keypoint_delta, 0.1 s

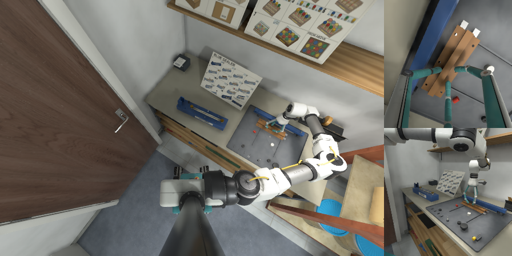R 603 1055 412, 0 100 0, -55 0 -84, 39, tips 0 -26 199, 23 13 199, -23 13 199. Base. Camera 1103, -1 93 36, 100 1 0

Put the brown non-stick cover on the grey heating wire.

R499508502501499500501500500t500500500i500500500m500500500 B500500500
